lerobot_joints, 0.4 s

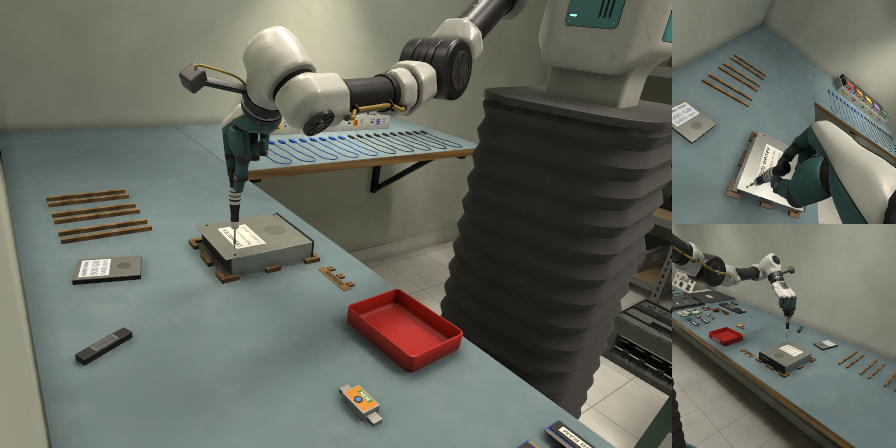R joints 51 -6 38 -42 -102 109, 578 -281 974, 1 -5 -100, -30 -95 4, 4, tips 15 33 124, 16 60 125, 7 44 67, -9 40 59, -20 38 54. Torso joints 456. Base. Camera 978 338 1226, -66 -64 -40, -72 68 9
{"j1.pos": 50.8, "j2.pos": -6.4, "j3.pos": 37.9, "j4.pos": -41.6, "j5.pos": -101.8, "j6.pos": 109.4, "grip.pos": 4, "thumb_x.pos": 15.4, "thumb_y.pos": 32.8, "thumb_z.pos": 124.1, "index_x.pos": 15.7, "index_y.pos": 60.1, "index_z.pos": 125.3, "middle_x.pos": 6.6, "middle_y.pos": 43.8, "middle_z.pos": 67.1, "ring_x.pos": -9.3, "ring_y.pos": 40.0, "ring_z.pos": 59.4, "little_x.pos": -20.1, "little_y.pos": 38.1, "little_z.pos": 54.3, "t1.pos": 456.4, "forward.pos": 0.0, "left.pos": 0.0, "turn_left.pos": 0.0}

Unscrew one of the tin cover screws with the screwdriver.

{"j1.pos": 50.6, "j2.pos": -6.4, "j3.pos": 37.9, "j4.pos": -41.5, "j5.pos": -101.5, "j6.pos": 109.8, "grip.pos": 0, "thumb_x.pos": 16.3, "thumb_y.pos": 44.6, "thumb_z.pos": 120.5, "index_x.pos": 17.4, "index_y.pos": 49.3, "index_z.pos": 121.6, "middle_x.pos": 6.5, "middle_y.pos": 43.7, "middle_z.pos": 67.5, "ring_x.pos": -9.5, "ring_y.pos": 40.4, "ring_z.pos": 59.6, "little_x.pos": -19.8, "little_y.pos": 38.6, "little_z.pos": 54.5, "t1.pos": 456.4, "forward.pos": 0.0, "left.pos": -0.2, "turn_left.pos": 0.0}
